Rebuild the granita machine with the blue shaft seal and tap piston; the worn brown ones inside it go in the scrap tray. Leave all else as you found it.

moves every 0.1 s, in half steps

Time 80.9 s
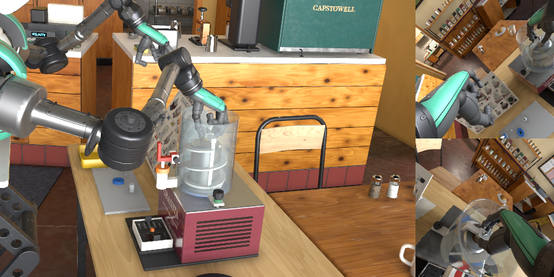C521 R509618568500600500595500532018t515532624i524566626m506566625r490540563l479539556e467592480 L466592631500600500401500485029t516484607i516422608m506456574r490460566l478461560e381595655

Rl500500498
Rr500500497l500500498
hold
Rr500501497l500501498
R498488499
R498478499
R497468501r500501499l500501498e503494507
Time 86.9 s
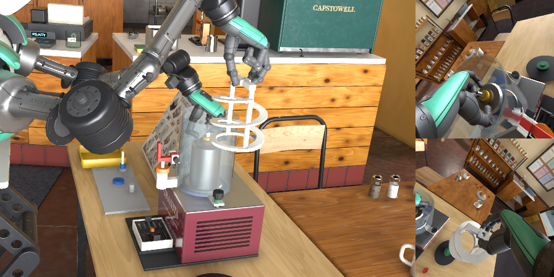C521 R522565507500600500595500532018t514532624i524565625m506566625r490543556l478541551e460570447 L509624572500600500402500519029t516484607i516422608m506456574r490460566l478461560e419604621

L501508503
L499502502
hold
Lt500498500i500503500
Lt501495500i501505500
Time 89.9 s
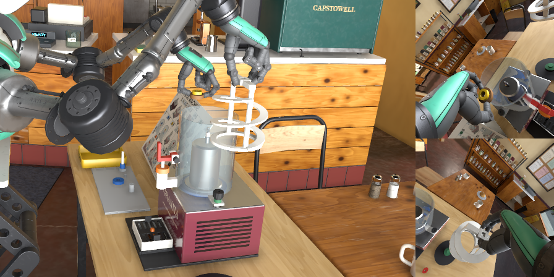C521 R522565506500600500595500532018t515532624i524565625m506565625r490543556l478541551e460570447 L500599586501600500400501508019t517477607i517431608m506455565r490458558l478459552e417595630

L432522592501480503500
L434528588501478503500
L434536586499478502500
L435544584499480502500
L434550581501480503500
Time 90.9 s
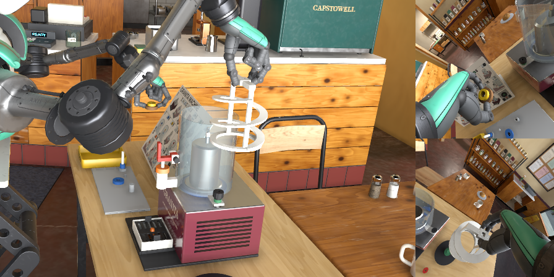C521 R522565507500600500595500532018t515532624i524565625m506565625r490543556l478541551e460570447 L465623629501600500404501471019t517477607i517431608m506455565r490458558l478459552e367602655

L438562572501480503500
L437564573500480500500
L437564573500480500500
L438562572500480500500
L440562571500480500500
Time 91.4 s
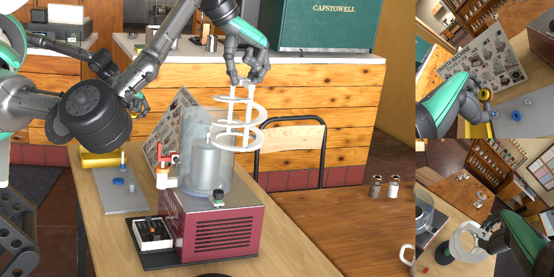C521 R522565507500600500595500532018t515532624i524565625m506565625r490543556l478541551e460570447 L447642650500600500412500453019t517477607i517431608m506455565r490458558l478459552e345580659

L440562571499480502500e479402496
L439562573499480502500
L439562573502480501500
L438564572502480501500
L438564572500482500500
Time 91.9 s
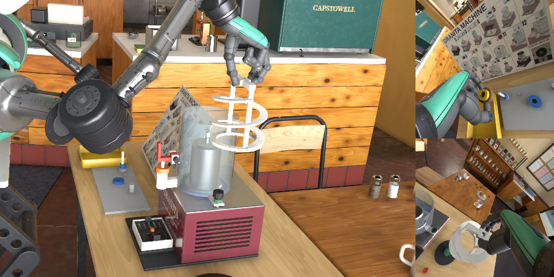C521 R522565507500600500595500532018t515532624i524565625m506565625r490543556l478541551e460570447 L433657668499600500421500439019t517477607i517431608m506455565r490458558l478459552e342563658

L442566569500482500500
L450576563502484501500
L460586555502490501500
L474590545
L486586534501498498500
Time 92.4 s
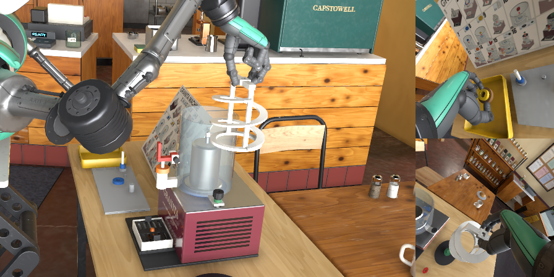C521 R522565507500600500595500532018t515532624i524565625m506565625r490543556l478541551e460570447 L420681685499600500428499431019t517477607i517431608m506455565r490458557l478459552e342572658

L492564521
L495538511
L498516506
hold
hold
hold
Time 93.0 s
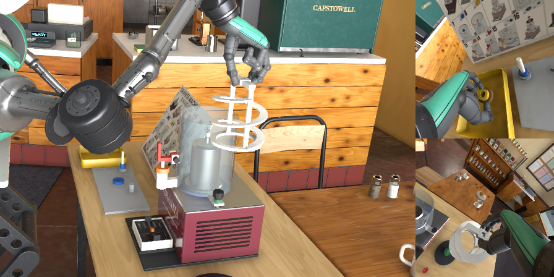C521 R522565507500600500595500532018t515532624i524565625m506565625r490543556l478541551e460570447 L419688688500600500428500430019t517477607i517431608m506455565r490458557l478459552e342581658

hold
hold
L497510493
L494522487
L493534488
L496540495
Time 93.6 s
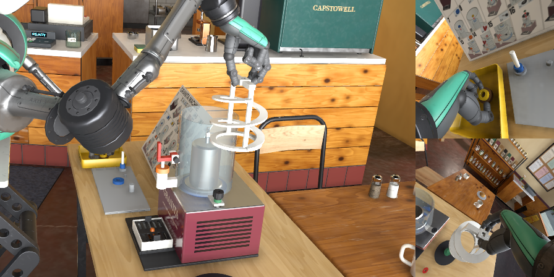C521 R522565507500600500595500532018t515532624i524565625m506565625r490543556l478541551e460570447 L418692686500600500428500430019t517477607i517431608m506455565r490458557l478459552e342584658

L499534497
L499522497t500498499i500504499
L498512499t500499500i500501500
Lt500501501i500499501
Lt500502501i500499501
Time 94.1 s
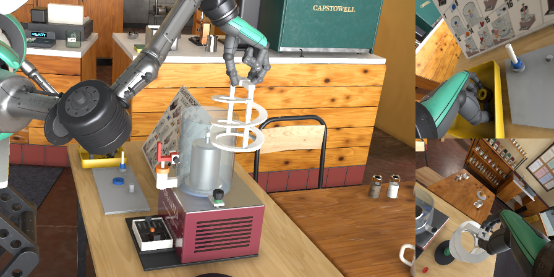C521 R522565506500600500595500532018t515532624i524565625m506565625r490543556l478541551e460570447 L418697686500600501428501430019t517477606i517430607m506455565r490458557l478459552e343589657

Lt500503501i500498501
Lt500504501i500497501
Lt499506501i499492501m500500502r500500501l500500501
Lt498508502i498489501m500501505r500500503l500500503
Lt499509502i498489502m500500506r500501504l500500503
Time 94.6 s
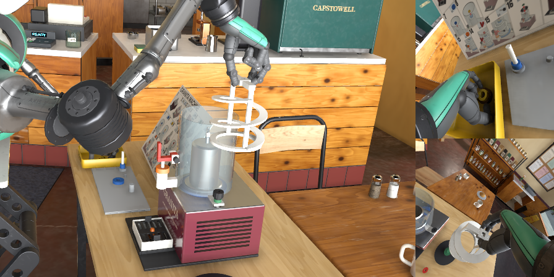C521 R522565506500600500595500532018t515532624i524565625m506565625r490543556l478541551e460570447 L419696686500600500428501430026t515481606i516423606m506456568r490458560l478459554e343589657

Lt499509502i498492502m500500506l501502505
Lt500509501m500500505r500500502l501502503
L494508498r500500502l501501503
L494504498t501508501r500500502l500500502
L497498498t501506500i499500500r500500502
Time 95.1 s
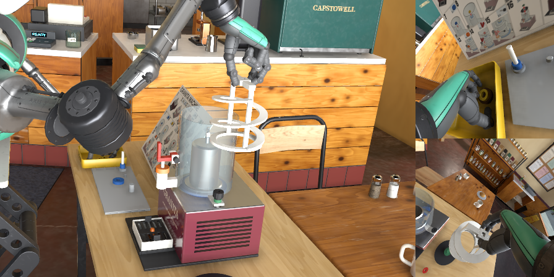C521 R522565507500600500595500532018t515532624i524565625m506565625r490543556l478541551e460570447 L418696686500600500428500430036t515488608i515418608m506456574r490459564l478461559e343588657

L498494499t501504500i500501500r500500502
Lt501499500i500503501r500501502
Lt501493499i501506500m500500499r500501501
Lt500491499i501507499m500500497r500500497l501500497
Lt499496500i500502500m500501500r500500501l501500500
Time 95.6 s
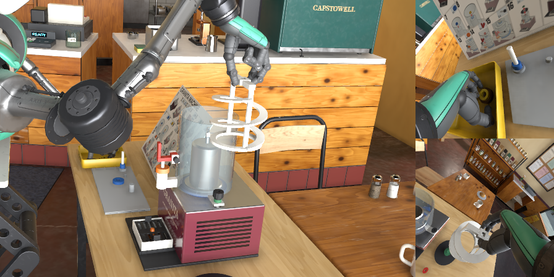C521 R522565507500600500595500532018t515532624i524565625m506565625r490543556l478541551e460570447 L418695686500600500428500430030t516484608i516424608m506456573r490460565l478461559e342587657

Lt500495499i500503499m500500499r500500499l501500499
Lt500501499i500498499m500500502r500500502l500500502
Li500498499
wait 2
L500498500
L500496500
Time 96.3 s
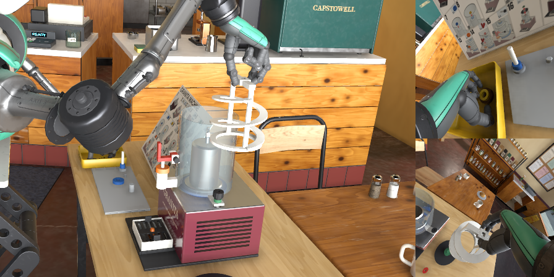C521 R522565507500600500595500532018t515532624i524565625m506565625r490543556l478541551e460570447 L418695686500600500428500430029t516484607i516422607m506456574r490460566l479461560e342587657

L501492498
L501492498
L501494498
L501496498
hold
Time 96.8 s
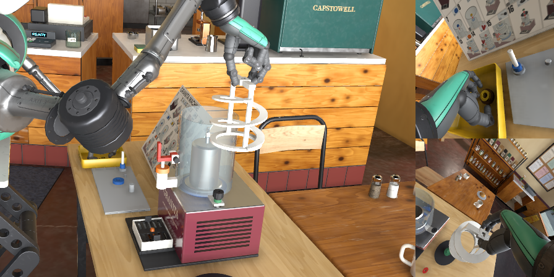C521 R522565507500600500595500532018t515532624i524565625m506565625r490543556l478541551e460570447 L418694686500600500428500430029t516484607i516422607m506456574r490460566l479461560e342586658

L500498500
Lt500498500i500502501
Lt501495500i501505501
hold
Lt501496500i501505500
Li500505500
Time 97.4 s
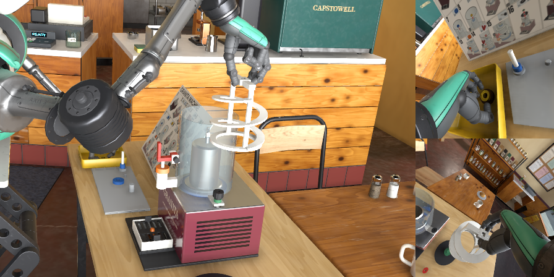C521 R522565507500600500595500532018t515532624i524565625m506565625r490543556l478541551e460570447 L418693686500600500428500430021t517478607i517428608m506456574r490460566l479461560e342585658

Lt500498500i500505500
Li500505500
Lt500497500i501505500
Lt501497500i501505500
Lt501496500i501505500
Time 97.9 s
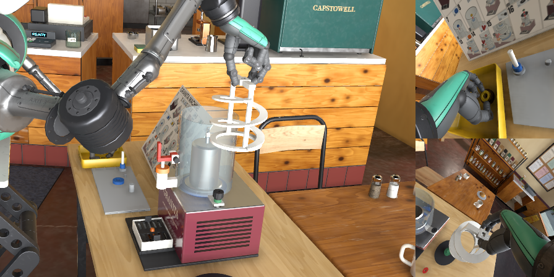C521 R522565507500600500595500532018t515532624i524565625m506565625r490543556l478541551e460570447 L418693686500600500428500430014t517475607i518435608m506456574r490460566l479461560e342585658

Lt500496500i500505500
Lt500499500i500501500
Lt500499498i500502498m500500499r500500499l500500499
Lt500497498i501504497m500500497r500500497l501500497
hold
Lt500497499i501505499m500500497r500500497l501500497
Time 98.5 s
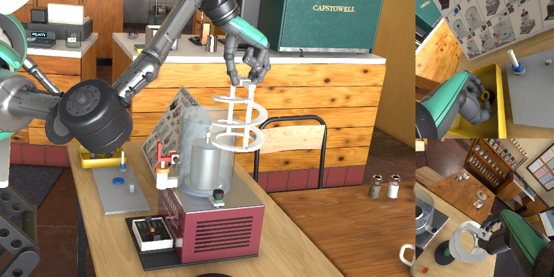C521 R522565507500600500595500532018t515532624i524565625m506565625r490543556l478541551e460570447 L418693686500600500428500430011t517473606i518438607m506456572r490460564l479461558e342585658

Lm500500497r500500497l500500498
Lm500500497l500500498
Lm500500497r500500497l500500498
L500498500
L500492500m500500497r500499498l500499498
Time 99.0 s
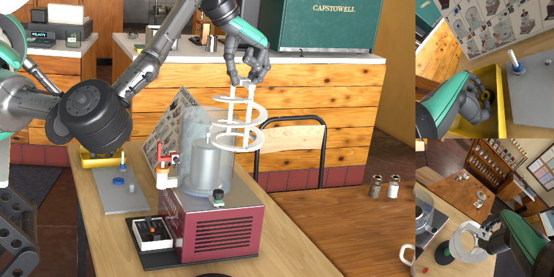C521 R522565507500600500595500532018t515532624i524565625m506565625r490543556l478541551e460570447 L418693685500600500428500430010t518472607i518437608m506456567r490460559l479460554e342585658

L500484500
L499474502
L500466500m500499499r500499499l500499499
L500448500
L501430498
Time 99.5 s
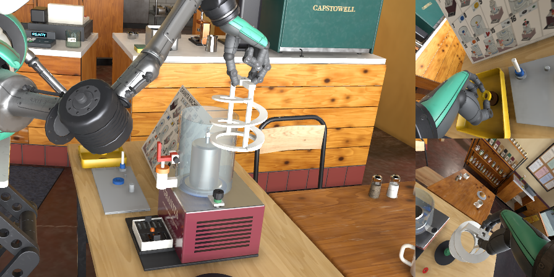C521 R522565507500600500595500532018t515532624i524565625m506565625r490543556l478541551e460570447 L418687685500600500428500430010t518472607i518437608m506456565r490458558l478459552e342578658

L509418482
L519420462
L533448438
L545478417
L551494409
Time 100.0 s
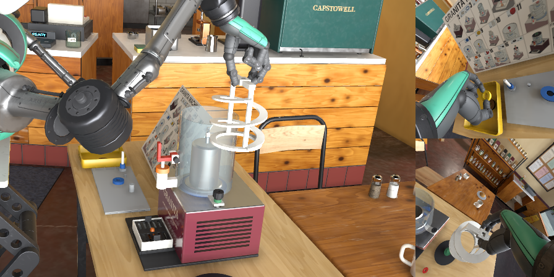C521 R522565506500600500595500532018t515532624i524565625m506565625r490543556l478541551e460570447 L425670673500600501428500430011t518472607i518438608m506455564r490458558l478459552e342568658

L551498409500502500500
L543502414500510500500
L536506421498520499500
L531510429498530499500
L524518440500534500500
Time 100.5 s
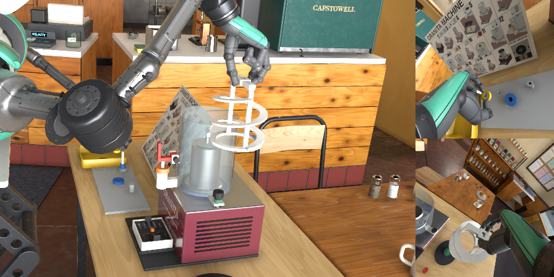C521 R522565507500600500595500532018t515532624i524565625m506565625r490543556l478541551e460570447 L436671653500600500422500438011t518472607i518438608m506455564r490458558l478459552e344584658

L516536456500524500500
L508552472498514499500
L503548488
L500534496
L498516499
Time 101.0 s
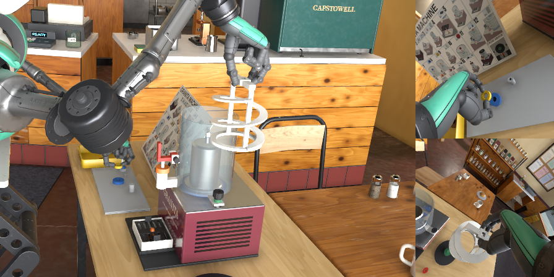C521 R522565507500600500595500532018t515532624i524565625m506565625r490543556l478541551e460570447 L439681644500600500413500451011t518472607i518438608m506455564r490458558l478459552e345595656

hold
L500500500
hold
hold
hold
L501512503
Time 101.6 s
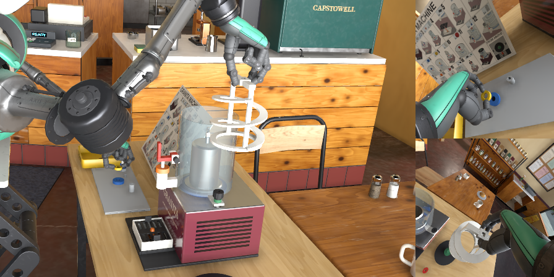C521 R522565507500600500595500532018t515532624i524565625m506565625r490543556l478541551e460570447 L439683644500600500413500451011t518472607i518438608m506455564r490458558l478459552e345596656

L501526506
L502538504
L501542503
L500536500
L500522500t500498499i501504498
